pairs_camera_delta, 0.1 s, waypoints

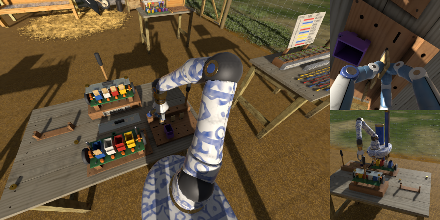R -25 45 810, 0 63 77, -35 -72 60, 1, tips 0 -10 146, 5 6 144, -5 6 144. Base. Camera 785, 0 -64 -77

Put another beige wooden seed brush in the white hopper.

position x=-40 y=+21 z=-69 rotation rx=-0.5 ry=-0.1 rz=-0.1 grip=+30 thumb thumb_x=+0 thumb_y=+27 thumb_z=-19 index index_x=-28 index_y=-19 index_z=-27 middle middle_x=+28 middle_y=-19 middle_z=-27 | base forward=+0 left=+0 turn_left=+0.0
